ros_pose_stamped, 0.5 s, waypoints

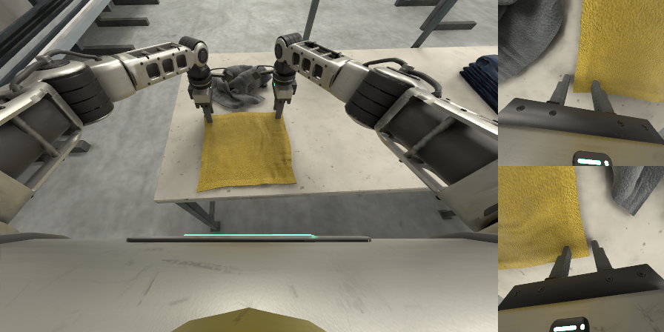R 579 -107 822, -7 0 -100, 100 5 -7, 39. L 561 145 821, -7 -1 -100, -100 -5 7, 40. Base. Head 0 62. Camera 104 0 1276, 47 0 -88, 0 -100 0
right_pose: {position: {x: 0.5786, y: -0.1072, z: 0.8219}, orientation: {x: -0.690, y: -0.723, z: 0.024, w: 0.025}}
right_gripper: {position: 0.0389}
left_pose: {position: {x: 0.5613, y: 0.1448, z: 0.8211}, orientation: {x: 0.724, y: -0.689, z: -0.023, w: 0.026}}
left_gripper: {position: 0.0404}
base: {forward: 0.0000, left: 0.0000, turn_left: 0.000}
head: {pan: -0.001, tilt: 1.082}

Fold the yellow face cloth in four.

right_pose: {position: {x: 0.5779, y: -0.1071, z: 0.8172}, orientation: {x: -0.690, y: -0.723, z: 0.024, w: 0.025}}
left_pose: {position: {x: 0.5616, y: 0.1449, z: 0.8153}, orientation: {x: 0.725, y: -0.688, z: -0.023, w: 0.026}}
base: {forward: -0.0001, left: 0.0000, turn_left: 0.000}
